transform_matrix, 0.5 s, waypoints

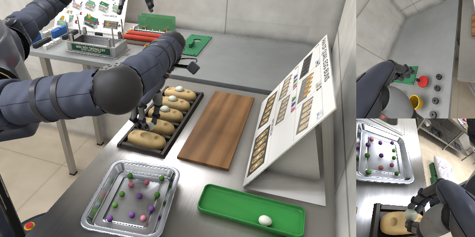R 430 -202 83, 0 -1 -100, -90 -43 0, 17, tips 15 29 124, 24 60 126, 7 61 125, -10 41 59, -22 40 54. L 501 280 254, 0 0 -100, -100 0 0, 96, tips 15 12 123, 21 -106 124, 4 -106 125, -13 -107 122, -28 -104 102. Camera 291 -941 605, 24 79 -56, 96 -30 -1
right matrix: 0.426 -0.905 0.000 0.430 -0.905 -0.426 -0.007 -0.202 0.006 0.003 -1.000 0.083; gripper: 0.017; thumb: 0.015 0.029 0.124; index: 0.024 0.060 0.126; middle: 0.007 0.061 0.125; ring: -0.010 0.041 0.059; little: -0.022 0.040 0.054
left matrix: 0.001 -1.000 -0.002 0.501 -1.000 -0.001 0.000 0.280 0.000 0.002 -1.000 0.254; gripper: 0.096; thumb: 0.015 0.012 0.123; index: 0.021 -0.106 0.124; middle: 0.004 -0.106 0.125; ring: -0.013 -0.107 0.122; little: -0.028 -0.104 0.102

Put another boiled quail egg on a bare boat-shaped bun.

right matrix: 0.613 -0.790 -0.006 0.423 -0.790 -0.613 -0.006 -0.189 0.002 0.009 -1.000 0.073; gripper: 0.002; thumb: 0.017 0.036 0.123; index: 0.023 0.054 0.125; middle: 0.007 0.060 0.124; ring: -0.011 0.041 0.060; little: -0.021 0.040 0.055
